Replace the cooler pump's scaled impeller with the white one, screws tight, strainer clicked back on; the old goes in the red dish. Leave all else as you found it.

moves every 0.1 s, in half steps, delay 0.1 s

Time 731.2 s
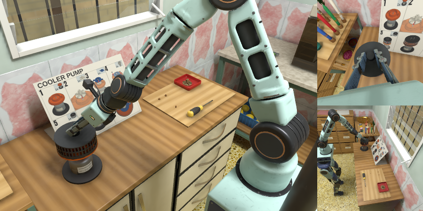C536 R434645413433570524533499594038e539530395

hold
hold
hold
R503498500
R513480495
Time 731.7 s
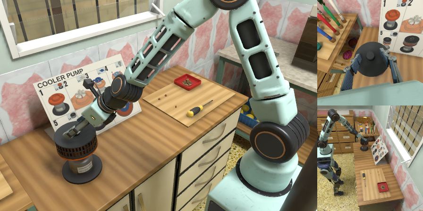C536 R434645412433571523533500594070e539530395

R524456490
R538434485
R543424484
R538436488
R524456490
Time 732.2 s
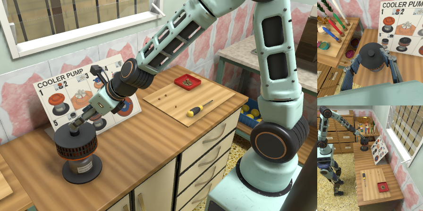C536 R443629409433571524533499595070e553520379

R511480495498500499500
hold
R500502503500500500500
hold
hold
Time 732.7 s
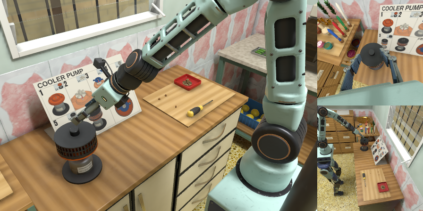C536 R445627409433571523533500595070e556519376

R501500498
hold
hold
hold
hold
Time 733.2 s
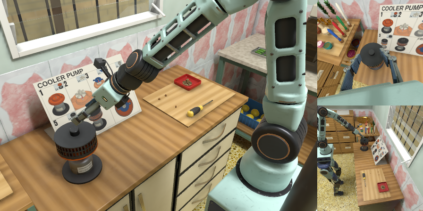C536 R445627409433571523533500595070e556519376

hold
hold
hold
hold
hold
